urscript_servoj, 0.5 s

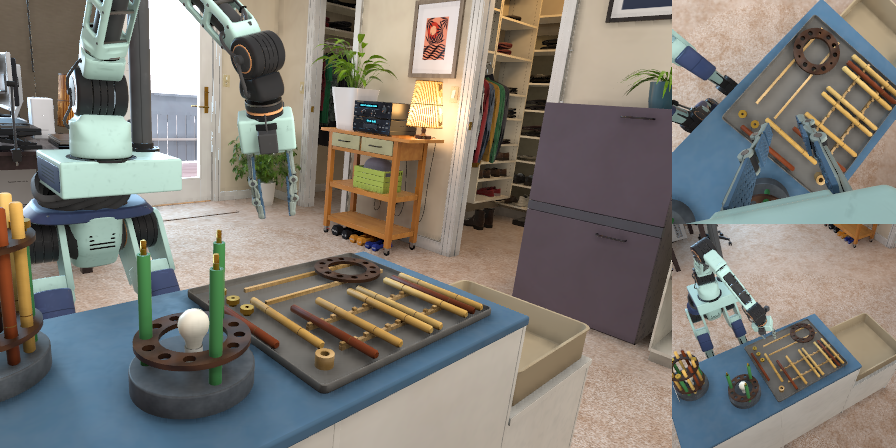R joints 5 34 21 98 8 56 41, 490 172 924, -16 29 -95, 56 82 15, 45. Torso joints 328. Base. Camera 1232 -363 1131, -71 66 -25, 67 74 7
servoj([0.0884, 0.5953, 0.3618, 1.7019, 0.1435, 0.9748, 0.7155])
rq_move(172)
set_torso([0.328])
set_base([0.000, 0.000, 0.0000])

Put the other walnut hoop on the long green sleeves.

servoj([-0.3081, 0.6389, 0.3475, 1.6843, -0.1056, 0.8602, 0.8555])
